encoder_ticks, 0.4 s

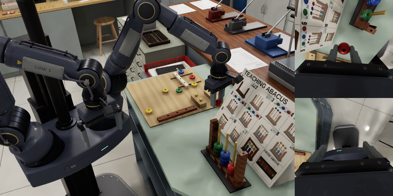R joints -56 22 -10 107 -11 67 52, 309 16 1039, 0 0 -100, 0 -100 0, 110. L joints 14 21 -33 92 -4 56 -46, 371 512 942, 0 0 -100, -6 -100 0, 34. Torso joints 505. Base. Camera 927 -244 1613, -67 48 -57, 63 77 -9
1412,2298,1937,3262,1923,2808,2640,110,2211,2289,1677,3095,2004,2686,1529,34,505,0,0,2048

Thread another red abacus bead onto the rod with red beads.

1412,2297,1937,3262,1923,2808,2640,110,2135,2367,1726,2984,1994,2752,1577,0,505,0,0,2048
